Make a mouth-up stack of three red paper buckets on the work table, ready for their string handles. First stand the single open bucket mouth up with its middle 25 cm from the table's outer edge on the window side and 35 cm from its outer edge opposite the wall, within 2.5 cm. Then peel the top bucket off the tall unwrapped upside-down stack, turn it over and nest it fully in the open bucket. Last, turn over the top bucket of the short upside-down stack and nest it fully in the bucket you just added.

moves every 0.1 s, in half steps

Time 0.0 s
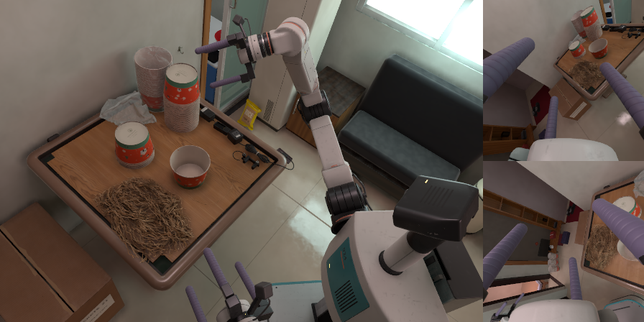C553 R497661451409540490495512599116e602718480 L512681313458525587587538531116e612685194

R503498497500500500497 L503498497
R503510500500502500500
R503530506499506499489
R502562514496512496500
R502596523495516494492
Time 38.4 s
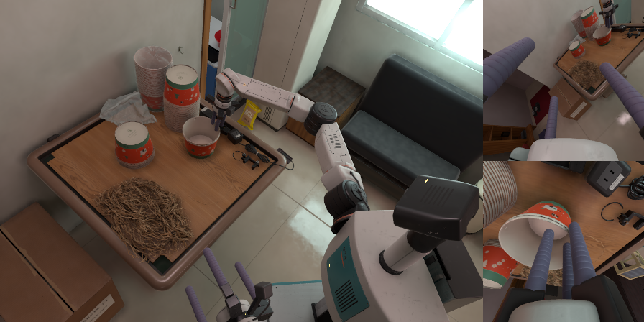C553 R514791511490599493589512543031e613736483 L512681313458525587587538531116e612685194

R500480497
R504462499
R508446500
R510434502
R510438502
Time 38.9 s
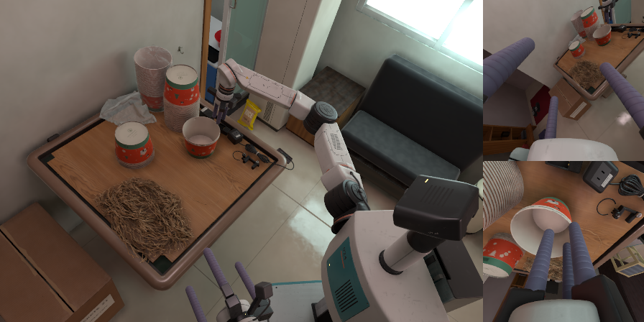C553 R515779511490599493589512543031e613735483 L512681313458525587587538531116e612685194

R510452502
R507470502
hold
R503496497
hold
hold
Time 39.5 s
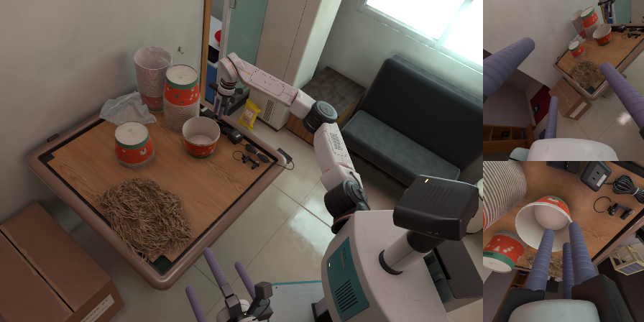C553 R516774512490599493589512543031e612734483 L512681313458525587587538531116e612685194

R483492488504498504500
R464488476508498512503
R449486466509498516500
R443486463511498517504
R433484461512498519500
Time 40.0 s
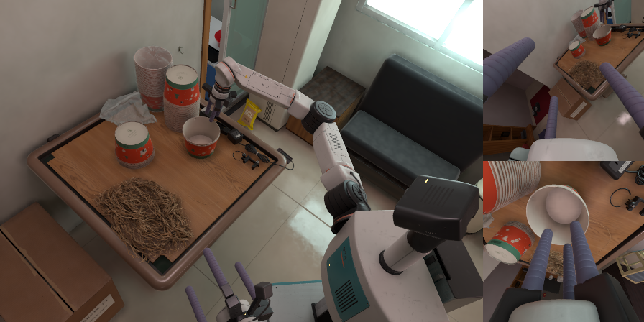C553 R506772505480598499587518546035e611734483 L512681313458525587587538531116e612685194

R425486458513498520500
R418486456516498523500
R412488456518498525504
R404490456516496526500
R398496458516496526503
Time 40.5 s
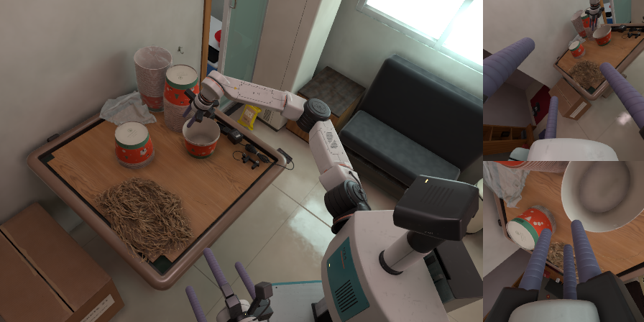C553 R482769494461591513581528551039e603731482 L512681313458525587587538531116e612685194

R394500465517496528500
R389502469519496529500
R388506476519496529500e441494484
R387506485519498529504
R381512493520498530500
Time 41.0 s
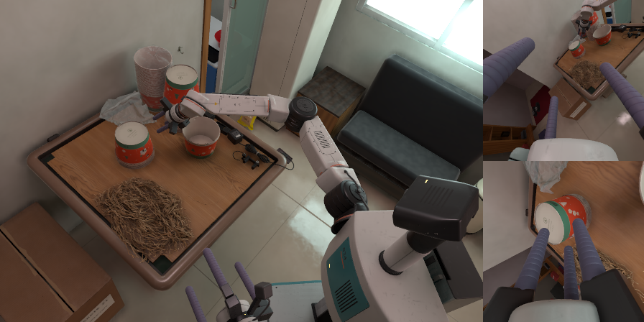C553 R452771487440576525572538559047e588727477 L512681313458525587587538531116e612685194

R387510499519496529500
R396508509517496528500
R403506516517496528500
R411506522518498525500
R418506527515498522500
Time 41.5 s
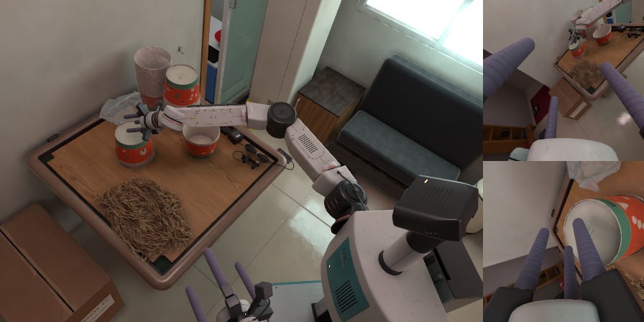C553 R425774489424557532561543567046e570728468 L512681313458525587587538531116e613685194

R427504527511498515500
R437504526507500510500
R447504522
R457504521
R475500515
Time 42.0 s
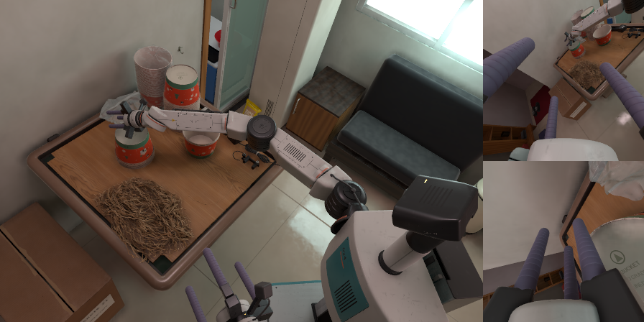C553 R406777495419547534556545570046e553733454 L512681313458525587587538531116e613684194

hold
hold
hold
hold
hold
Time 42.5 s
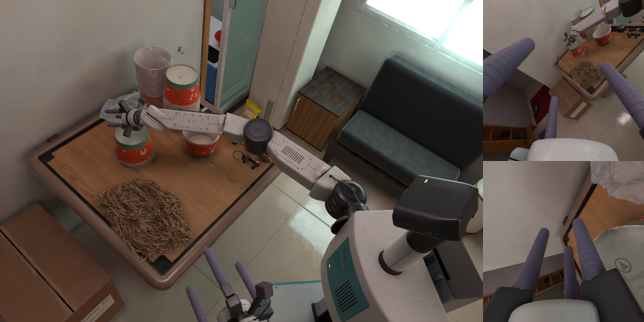C553 R404777497419547535556545570046e551734452 L512681313458525587587538531116e613685194

R503510497
R503520497
R506520497
R509512497
R514506498
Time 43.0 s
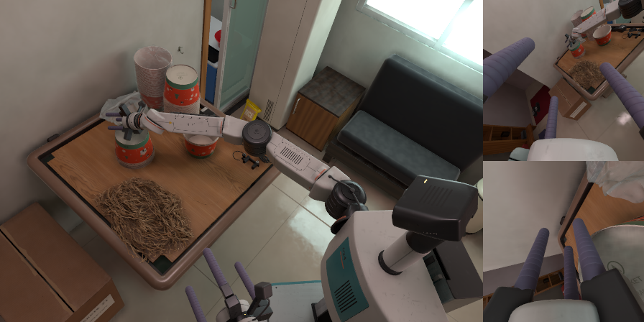C553 R404782496419547535556544570046e551736451 L512681313458525587587538531116e613685194

R519502494
R523498492
R529496490
R536496486
R542496483
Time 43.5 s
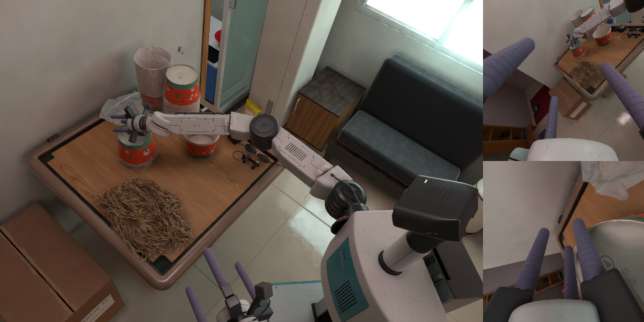C553 R410782494419547535556545570046e558734459 L512681313458525587587538531116e613685194

R549498482
R556498478
R563498474
R567498473
R572498471
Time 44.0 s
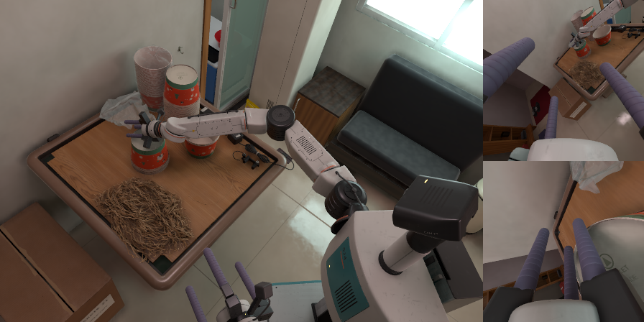C553 R424782489419546535556544570046e574732471 L512681313458525587587538531116e612685194

R573498467
R575498466
R573498467
R573498467
R575500466
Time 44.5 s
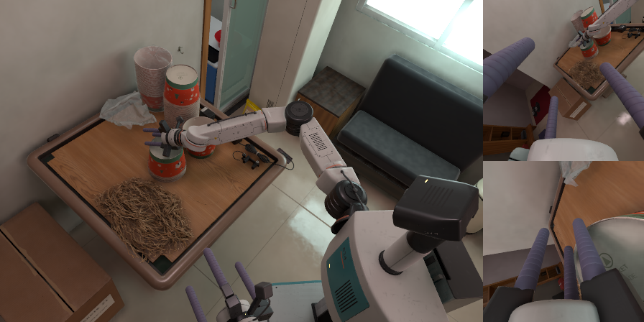C553 R446782480419546535556545570046e592733479 L512681313458525587587538531116e612685194

R575500466
R573500464
R572498466
R572500466
R571500467
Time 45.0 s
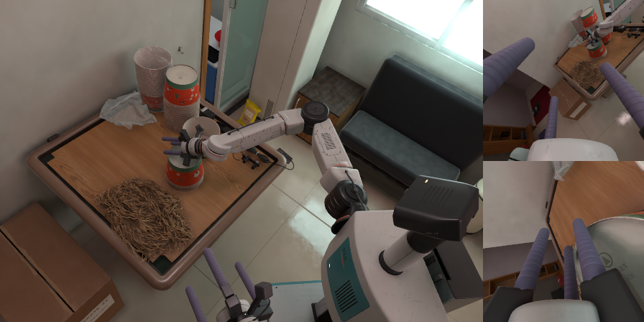C553 R466782471419546535556545570046e608735483 L512681313458525587587538531116e612685194

R568500467
R562500470
R558500474
R552500476
R545500478
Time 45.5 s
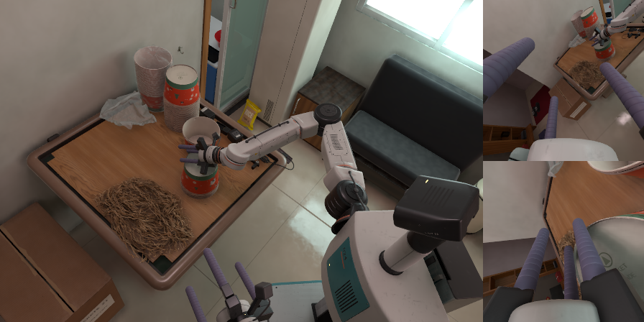C553 R481782464419546535556545570046e621736483 L512681313458525587587538531116e612685194

R535500481e517494501
R526500487
R519500491
R514498495
hold
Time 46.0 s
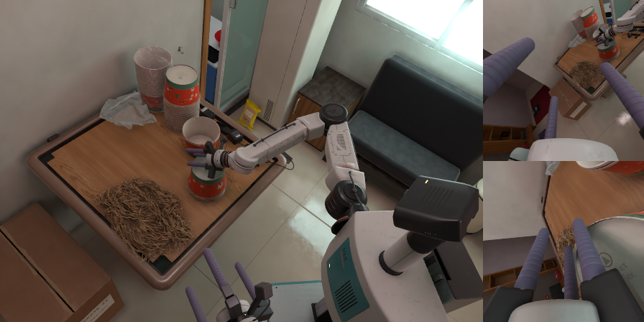C553 R489782460419547535556545570046e626736483 L512681312458525587587538531116e612685194

hold
hold
R506488497 L501512513500500497495
R509474495499500501500 L499528531502500496488
R512466492484502507500 L498536542502500496500
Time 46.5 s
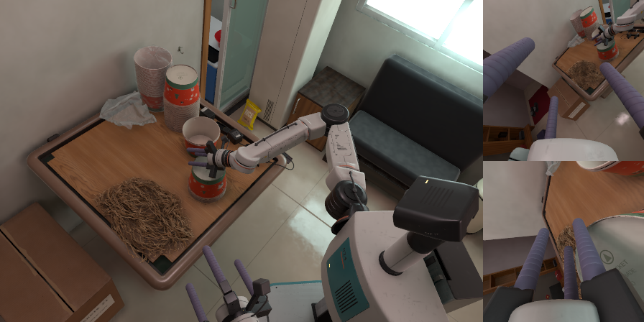C553 R490779459419547535556545570046e627736483 L512684316459525588588536531115e610684195

R513466491468504513500 L498540545500498494481
R517464489460506516500 L498546548500498494500
R522466488456506517500 L498550554502500493491
R527468485451508515500 L495556559502500490500
R530472485450508514500 L494558561500498492490
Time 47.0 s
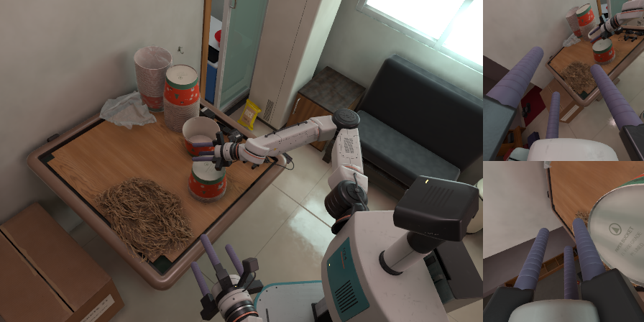C553 R495771456414546522551574543047e640740481 L510698331460528587590530532087e601680202

R539474486449506512500 L495562565500498492500
R546478485444506511500e569528477 L495566568502500490490
R550482486443506509500e569530471 L495568571502500490500
R553488486440506506500e570530467 L495570571502498490488
R557494491439506505500 L493574572502498490500
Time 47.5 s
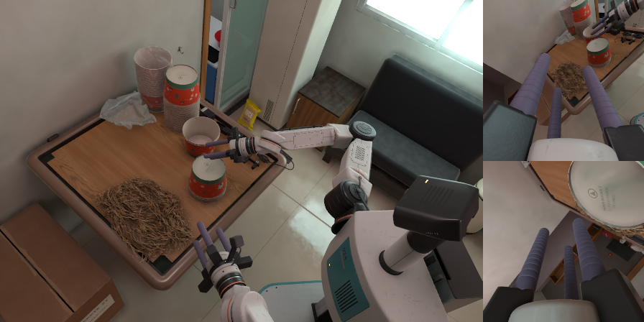C553 R507766453411545504545589495047e658749474 L508717350462531587592521533055e585678214

R557498494439508502509 L493576575502498490489
R555504498438506498500e557546455 L492578576502498490500
R554510502435506495519 L490580575502498490488
R549518509435506492500 L490582575502500490500
R545524516437506488511 L489580576502500490488
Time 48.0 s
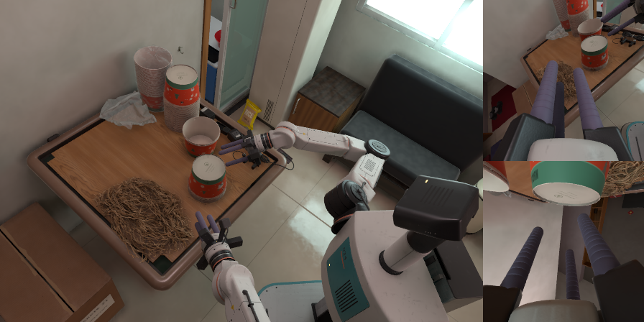C553 R521768453411543483544568442066e674761462 L505739372465534587594511534032e565685231

R536528521437504485500 L486582576502498487500
R529532525438504484509 L486580576502498487492
R525534526440506479500 L486576576502498490500e449550577
R520538525440506477510 L485572574502498490500
R513538523444504475500 L482570574502498490500
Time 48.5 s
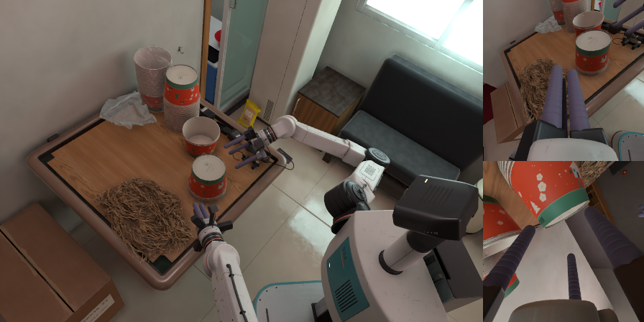C553 R529778461417542463547515413096e675767458 L501761394468536587594500535012e549700252

R508540520446504474509 L480566573502498490500
R504540516449504471500 L479562571502498490500
R503540509451504471500 L479558571500498492500
R497540503460504475500 L479552569500498492500
R494538500471504478500 L478546567502498493500
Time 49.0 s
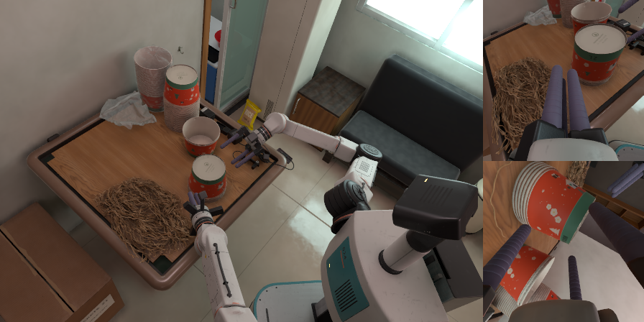C553 R529790465426540446540462417105e668767463 L495779415470539587593490536012e543715273

R492536494485502487500 L478542561502500493500
R490536493 L478538559
R489532494e484504507 L478534553
R489530494e484504507 L480530549500498500500
R489528491e486508505 L482524542
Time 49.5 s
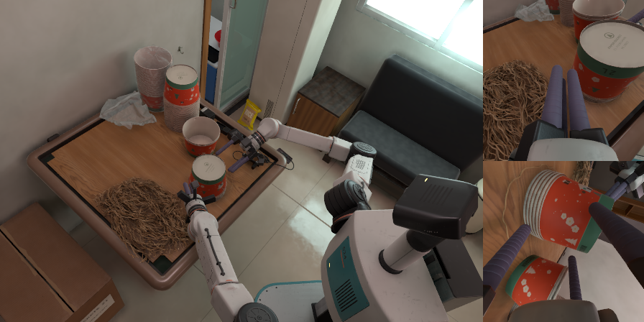C553 R526800463428541444537454419105e664767465 L489790432472539588592486536012e543729291

R492524491 L486520535
R496512496 L492510518
R500502497
hold
hold
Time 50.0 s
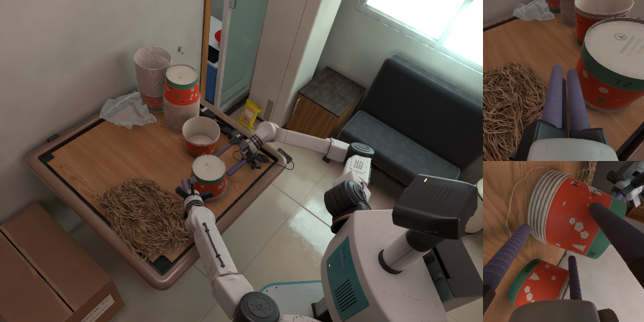C553 R524804462428541444537454419105e663769465 L487793437472539587592487536012e545733297

L501498499
hold
hold
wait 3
L503496497
L503494497
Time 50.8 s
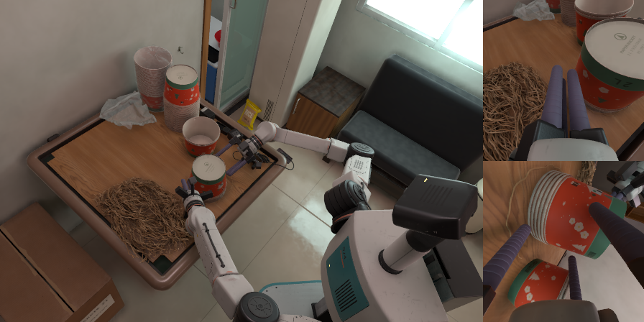C553 R524804462428541444537454419105e663769465 L487793437471539587592487536012e545733297

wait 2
L503498497
hold
R499498496
R496498490 L504498496
R493496487
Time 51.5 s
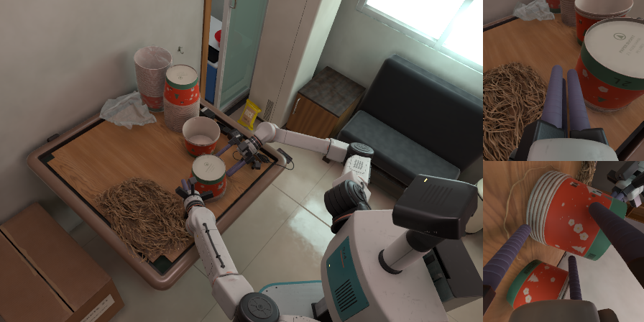C553 R523804461428541444537454419105e662769466 L487793436471539587592487536012e545733297

R492496488 L503496497
R492498491 L504496499
R495498494
R496498493
R495498491 L503498500
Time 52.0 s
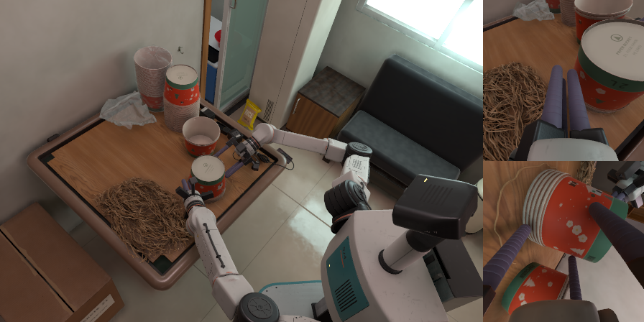C553 R521804459428541444537454419105e661769466 L487793436471539587592487536012e545733297

R495496491
R497496494 L504498499
R497498494 L504496499
R497498494 L504496499
L506496500
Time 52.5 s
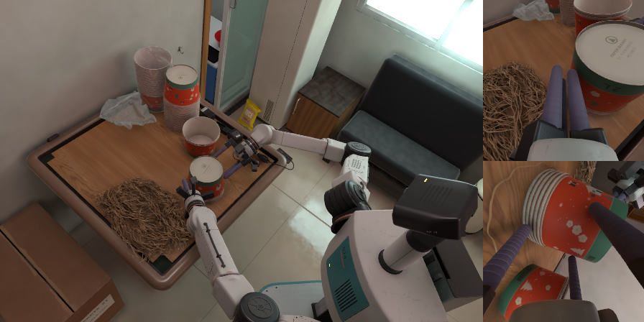C553 R520804458428541444537454419105e660769467 L488793437471539587592487536012e545732297

R500496497 L506498500
R500496497 L507498502
L507498502
hold
L507498502
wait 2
R499498496
hold
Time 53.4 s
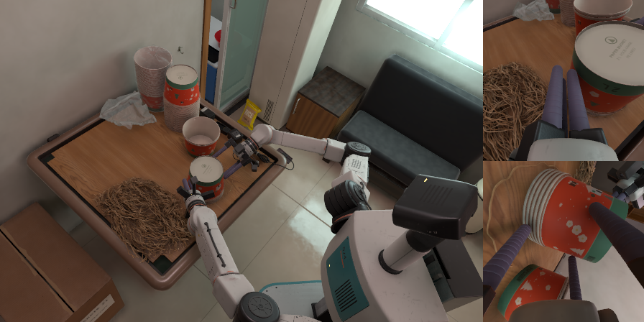C553 R520804458428541444537454419105e660769467 L488793437471539587592487537011e545732297

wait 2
R500496497 L508496503
R500494497
R499492496 L508492503
R499488496 L510488502
R500484494 L510486502
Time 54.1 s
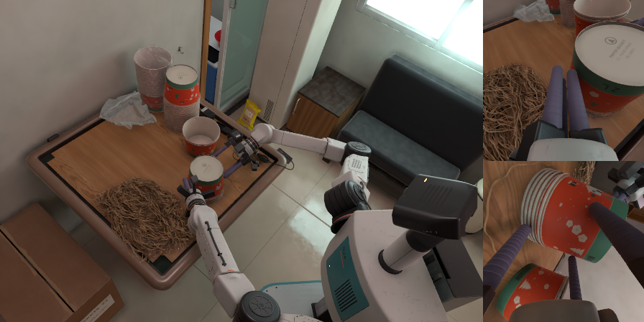C553 R520803459428541444537454419105e660769467 L488792437471539587592487537011e545731297

R500482494 L510484502
R499478496 L508480503
R499474496 L508476503
R499472496 L507474502
R499470496 L508472500
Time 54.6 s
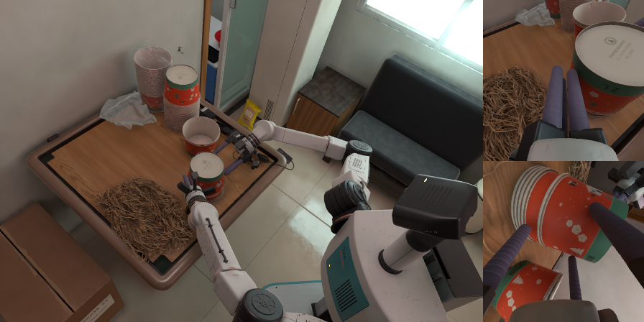C553 R520797458428541444537454419105e660767467 L489786437471539587592487537011e545726297

R499470496 L508472500
R499472496 L507476502
R500476497 L506480500
R502482496 L506484500
R500488497 L506490500
